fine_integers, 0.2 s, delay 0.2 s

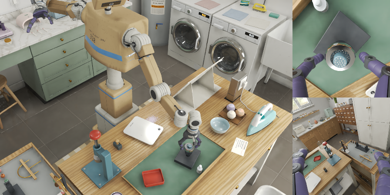R 359 -183 619, 56 79 -27, 71 -62 -33, 126, tips 0 -74 146, 0 74 147. L 74 734 110, 0 0 -100, 79 -61 0, 68, tips 0 43 146, 0 -42 147. Base. Camera 971 1247 1392, -53 -51 -67, -70 71 2
35917,-18342,61923,-19521,-6047,-12333,12610,0,-7439,14612,0,7365,14673,7399,73386,10958,28134,13910,-20,6834,0,4282,14601,0,-4212,14663,0,0,0

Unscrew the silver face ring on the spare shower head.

35927,-18365,61913,-19514,-6027,-12325,12610,0,-7436,14613,0,7360,14675,7346,73326,10894,31386,86,-32,6841,0,4259,14600,0,-4203,14669,-10,-9,2
